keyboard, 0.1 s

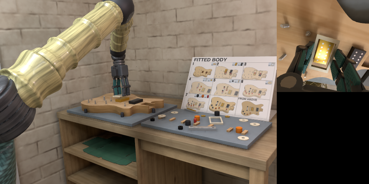R -108 276 1396, 2 100 -10, 76 -8 -64, 51. Camera 1257, -1 20 98, 100 6 0

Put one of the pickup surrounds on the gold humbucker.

> f3 x10
